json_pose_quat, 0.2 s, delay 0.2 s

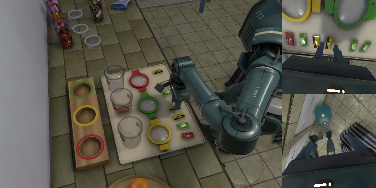R 371 -190 194, 0 0 -100, 0 -100 0, 110. L 289 340 39, 0 1 -100, 61 -79 -1, 31. Base. Camera 146 897 772, 31 -56 -77, -88 -48 0
{"right": {"position": [0.371, -0.190, 0.194], "rotation": [0.000, -1.000, 0.000, 0.000], "gripper": 0.110}, "left": {"position": [0.289, 0.340, 0.039], "rotation": [0.003, -0.946, -0.323, 0.000], "gripper": 0.031}, "base": [0.000, 0.000, 0.000]}

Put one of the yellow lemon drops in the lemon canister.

{"left": {"position": [0.288, 0.341, 0.030], "rotation": [0.003, -0.947, -0.322, 0.001], "gripper": 0.035}}
